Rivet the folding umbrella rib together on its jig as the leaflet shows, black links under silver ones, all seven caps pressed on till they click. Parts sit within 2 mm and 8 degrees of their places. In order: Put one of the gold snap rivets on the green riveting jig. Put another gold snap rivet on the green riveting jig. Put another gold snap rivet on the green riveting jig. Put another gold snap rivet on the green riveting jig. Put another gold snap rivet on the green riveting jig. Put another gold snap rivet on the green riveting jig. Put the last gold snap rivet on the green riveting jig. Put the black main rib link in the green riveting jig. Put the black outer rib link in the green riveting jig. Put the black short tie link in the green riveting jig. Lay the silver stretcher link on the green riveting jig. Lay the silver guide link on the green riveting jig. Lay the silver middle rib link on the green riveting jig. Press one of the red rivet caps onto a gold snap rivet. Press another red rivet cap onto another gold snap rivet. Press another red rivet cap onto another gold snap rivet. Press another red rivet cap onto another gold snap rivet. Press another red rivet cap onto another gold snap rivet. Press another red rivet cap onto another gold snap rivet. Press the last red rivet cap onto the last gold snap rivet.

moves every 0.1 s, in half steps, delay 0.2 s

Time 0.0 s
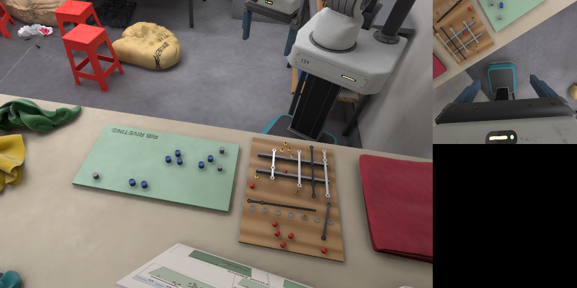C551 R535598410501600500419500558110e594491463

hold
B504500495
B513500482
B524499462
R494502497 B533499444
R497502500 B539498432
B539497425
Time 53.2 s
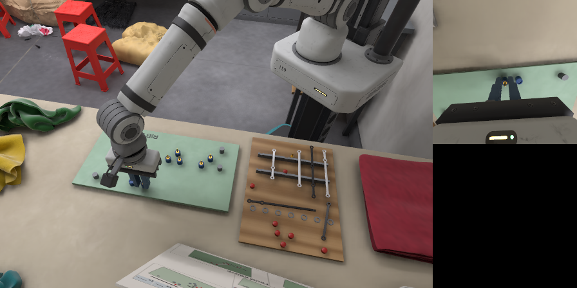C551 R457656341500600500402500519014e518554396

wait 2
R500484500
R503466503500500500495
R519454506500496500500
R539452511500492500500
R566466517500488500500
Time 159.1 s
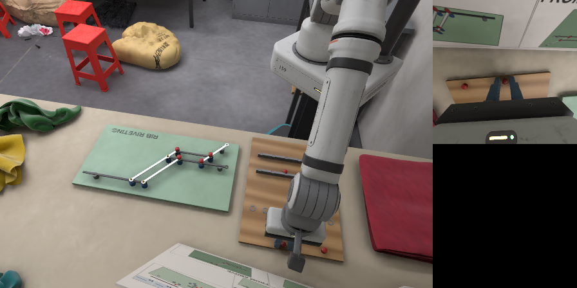C551 R543661305500600500402500519020e563542373

hold
hold
hold
R500484500
R499466501
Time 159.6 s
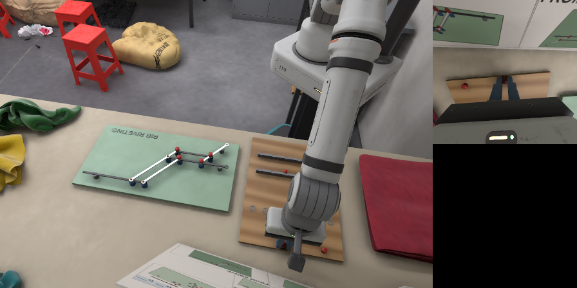C551 R543660305501600500402500519011e563542373

R495446506
R486436512
R461446530
R440466550
R424486561
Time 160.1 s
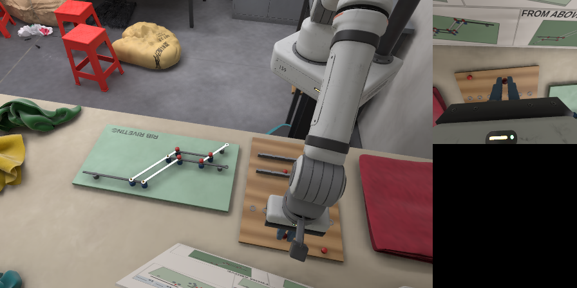C551 R539648308500600500402500519011e562533379

R420496562
R420500562
R423500562
R423498562
R420498562
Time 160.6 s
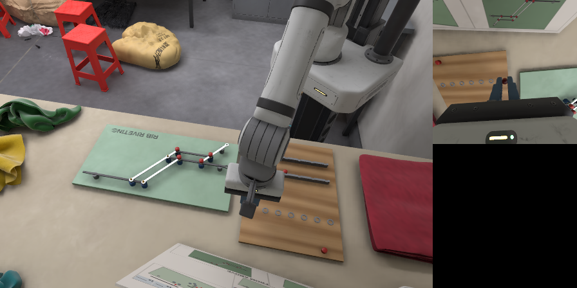C551 R516646327501600500402501519011e551528388

R420500562
R422500564
R423500562
R423500562
R422500564
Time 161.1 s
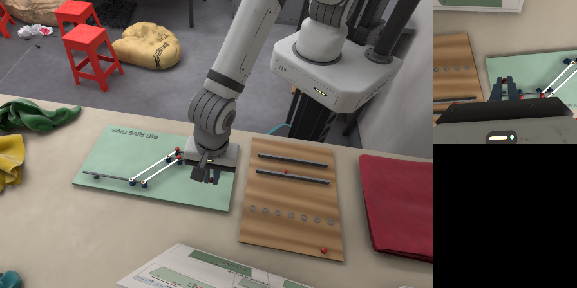C551 R495646344501600500402501519011e540526397

R420498562
R424500561
R430502555
R445508545
R459512533
